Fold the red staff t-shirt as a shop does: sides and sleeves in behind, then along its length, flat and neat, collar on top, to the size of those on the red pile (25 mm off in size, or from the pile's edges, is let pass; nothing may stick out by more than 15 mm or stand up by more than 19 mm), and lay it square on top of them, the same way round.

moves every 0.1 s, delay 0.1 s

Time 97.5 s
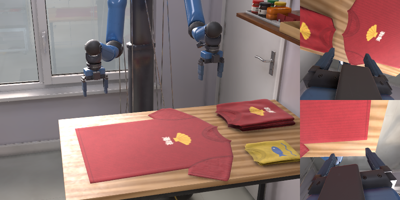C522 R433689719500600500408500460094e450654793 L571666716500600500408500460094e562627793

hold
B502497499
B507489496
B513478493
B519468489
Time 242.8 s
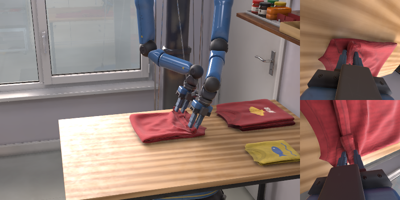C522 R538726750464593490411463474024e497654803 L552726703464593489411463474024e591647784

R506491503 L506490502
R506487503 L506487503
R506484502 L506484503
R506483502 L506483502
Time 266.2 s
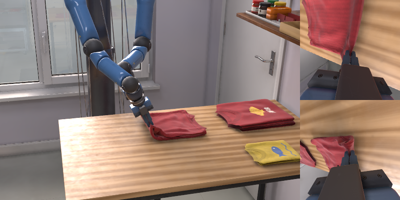C522 R501715690541591512413542476006e429639743 L488715734537593501410536478007e488652811

R512483503502501494500 L511484503501503496500
R512484504502500494500 L511483503501503495500
R512483503501500494500 L511483503502502495500
R511482503501501494500 L510483502502502496500
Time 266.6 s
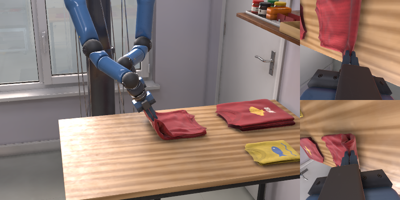C522 R506708692548586514416550477006e428640744 L493708736543590500411542482007e489653813

R509483503502501495500 L510482502501502495500
R509483502502501494500 L510482503501503495500
R510482502502500494500 L509483503501503495500
R510482503502500494500 L510482503501503494500
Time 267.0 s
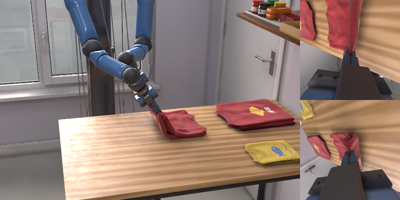C522 R510700693556582515421557480006e428640745 L498700736549587500414548486007e489653814

R510481503502501493500 L510482502500503494500
R509482502501501493500 L509482502500503494500
R509481502501501494500 L509481502501503494500
R510481502502501494500 L509481502501503494500
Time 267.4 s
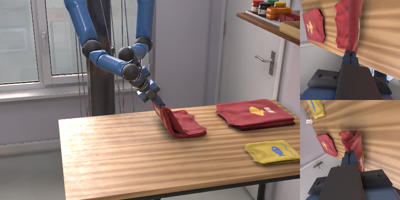C522 R515693694563576516426565482006e427641746 L502692737556583498418556489007e490653815

R509481502502500493500 L509482502501503494500
R509481502502500493500 L509482502501503495500
R508481502502501493500 L509481503501503495500
R508481502501501493500 L508481503501503494500
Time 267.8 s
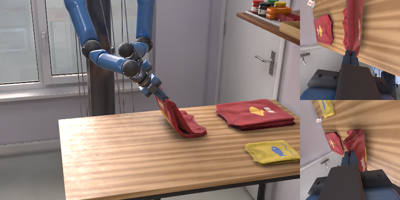C522 R519684695570569518433572484006e427641746 L506684738562578496422562494007e490653816

R508482502501501494500 L507481502501503494500
R507481502502501494500 L507481501500503494500
R506481502502500494500 L506481501500503494500
R506481502501500494500 L506481502500503495500
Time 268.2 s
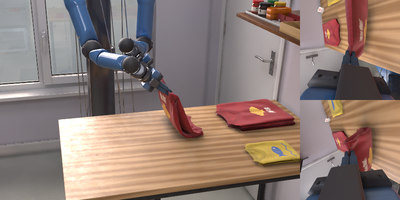C522 R522676695576562518439578486006e427641747 L510676739568573494427568498007e490653817

R506481501501501494500 L506481502500503495500
R506481502501501495500 L506481502500503494500
R505481502501500495500 L505481501500503494500
R505481502502500494500 L505481501500503495500
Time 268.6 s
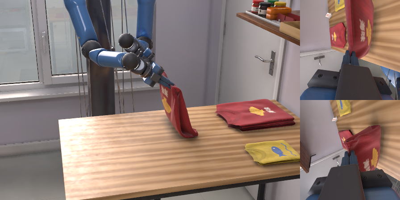C522 R525668696581555518446583488006e427642747 L512668739573567490433574501007e490654818

R505482501502501495500 L505481501500502495500
R505481501501501495500 L505482501500502494500
R505481501501500495500 L504481501500503494500
R504482501501500495500 L504482502500503495500
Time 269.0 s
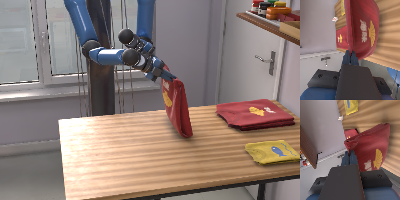C522 R527660697585549519452587490006e427641747 L515659740578561487439579503007e490654818

R504482501501501495500 L504483501500503495500
R503484501501501495500 L503484501500502495500
R503486501501500496500 L502485501500502496500
R502487500501500496500 L502487501500502496500
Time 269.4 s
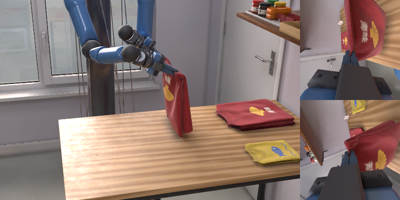C522 R529653697588543519458590492006e427641747 L516653740581556484444583505007e490654818

R502488500501501496500 L502489501500502496500
R502490500500501497500 L502491500
R501492501500500498500 L501492500500501498500
R501493501500500498500 L501493501500501498500
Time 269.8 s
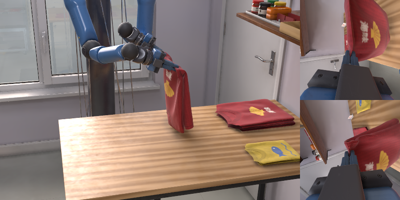C522 R530647697591538519463593493006e427641747 L517647740583552482448585507006e490654818

R501494500 L500494501500501498500
R500496500 L500496500
R500497500501500499500 L500498500
hold
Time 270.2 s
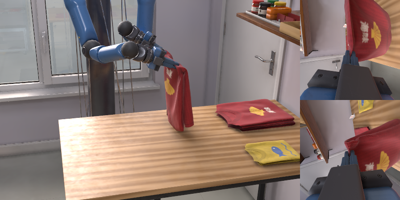C522 R530645697591537519464593493006e427641746 L518645740584550481450586507006e490654818

hold
hold
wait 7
R501501501499500500500 L500500501
R501502501499500501500 L501501501
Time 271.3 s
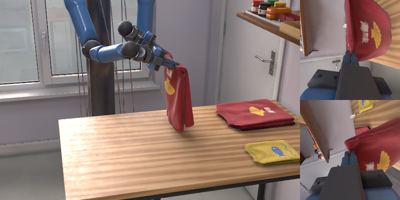C522 R530645697591536519465593494006e427641746 L518645740584550481450586507006e490654818

R502503501499500502500 L503503502500500501500
R504505501499500503500 L504505502500500503500
R506508502499500504500 L505508502500501504500
R508510503498499505500 L507510503500501504500
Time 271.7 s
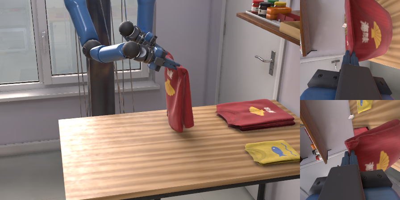C522 R531646697590539519462592492006e428641746 L519646741583552481448585507006e490654819

R509511503498499506500 L508511504500500505500
R509511503499500506500 L508511504500500505500
R508512503499500505500 L508512503501500505500
R508512503498499505500 L508512503501499505500
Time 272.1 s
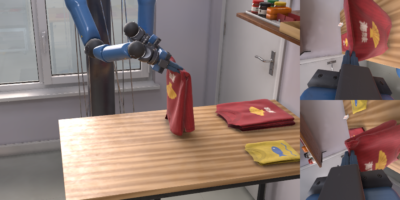C522 R535651699586547519454588490006e432639745 L523651742579558480442581507006e492654822

R508512502498499506500 L508512503500499505500
R509512502498500506500 L508512504500500505500
R509512503499500505500 L508511504501500505500
R509511503499499505500 L509510504501499504500
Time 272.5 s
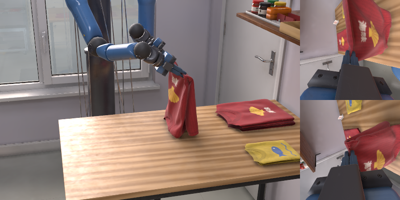C522 R539657700582555518447584487006e435637745 L526657743574564482436576507006e493654825

R510509503498499505500 L510510503501499504500
R510509503498500505500 L510510503500499505500
R509509503499500505500 L509509504500500505500
R509508503499499505500 L509507504501500505500
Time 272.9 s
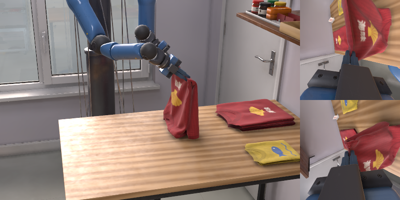C522 R543662701577561518441579485006e440634744 L531662744570570483430571507006e494654826

R508506503499499504500 L508506503501499504500
R506504502499500503500 L506505502500499503500
R504503501 L503503502500500502500
R502502501499500501500 L502501501
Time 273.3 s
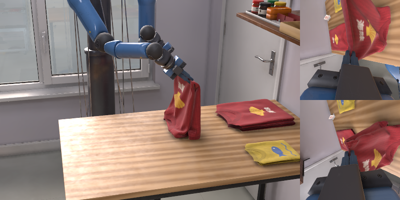C522 R547665702573566518436575484006e444631743 L534665745565574485426567507006e494654827

hold
hold
R500499500
L499500501500500501500
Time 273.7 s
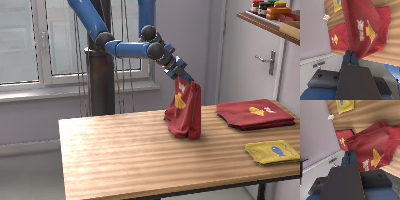C522 R548665702572567518435574483006e444630743 L535665746565574484426566507006e494654828

R500499500500500501500
hold
L500499500
R500500500
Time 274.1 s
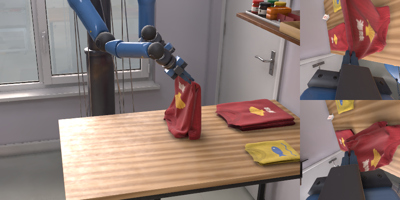C522 R548665702572567518435574483006e444630743 L535665746564575484425566507006e494654828

hold
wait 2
B500502500
B502510500
B504522500
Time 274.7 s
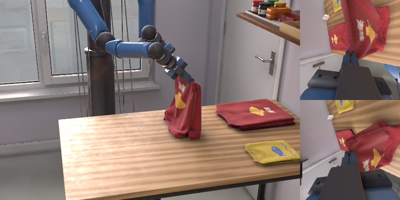C522 R548665702572567518435574483006e445630743 L535665746565575485425566507006e494654828

B506533500
B507543501
B508551501
B509556501
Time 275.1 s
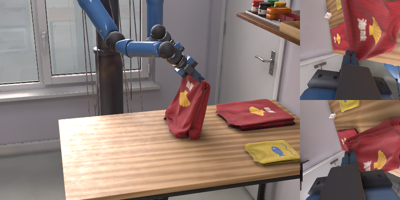C522 R563665707572567518435574483006e458630747 L550665750565575485425566507006e507654831

B510557501
B510556501
B509552500
B508547500
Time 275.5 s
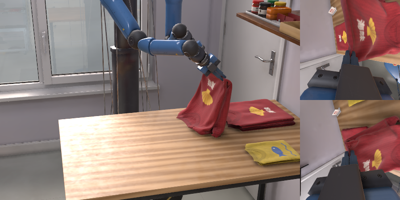C522 R589666715572567518435574483006e483630754 L576665758564575485425566507006e532654839

B506539501
B505530501
B503519500
hold
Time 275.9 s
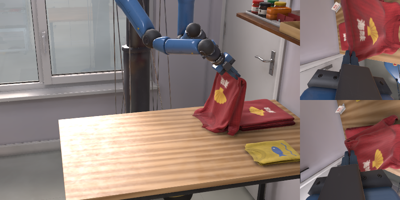C522 R606666720571568518435574483006e500630760 L593666763564575485425565507006e549654844

hold
hold
hold
hold
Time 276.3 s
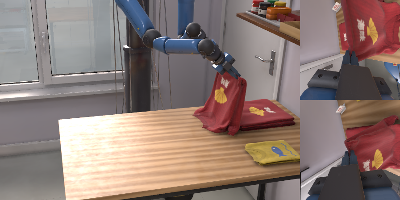C522 R604665719572567518435574483006e502630760 L591665763565575485425566507006e551654845

hold
hold
hold
hold
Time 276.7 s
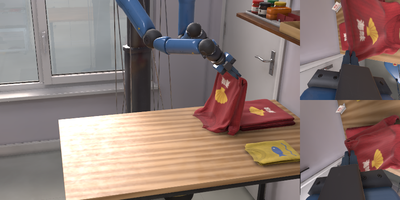C522 R606666720572567518435574483006e502630760 L593665763564575485425566507006e551654845

hold
hold
hold
hold
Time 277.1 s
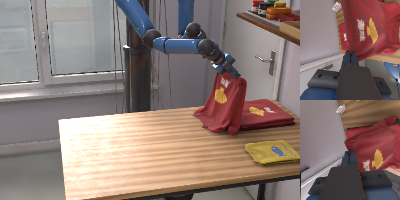C522 R605665719572567518435574483006e502630760 L592665763565575485425566507006e551654845

hold
hold
hold
hold
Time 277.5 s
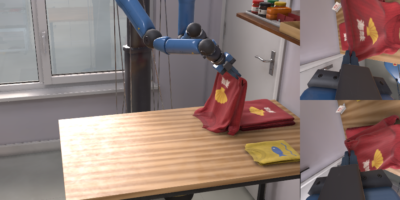C522 R606665720572567518435574483006e502630760 L593665763564575485425566507006e551654845

hold
hold
hold
hold
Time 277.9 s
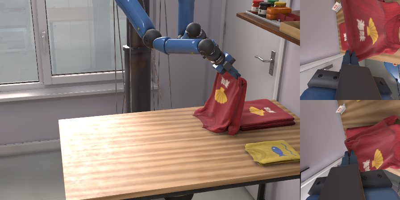C522 R605665720572567518435574483006e502630760 L592665763564575485425566507006e551654845

hold
hold
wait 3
R500499501 L500499501
R499497501 L499498501500500499500
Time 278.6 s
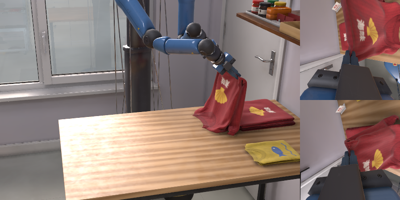C522 R605665720572567518435574483006e502630760 L592665763564575485425566507006e551654845

R498495501500500499500 L498495501500499498500
R498493501501499498500 L498493501500498498500
R498492501501499498500 L498492502500498498500
R499491501501499498500 L498492502500499497500
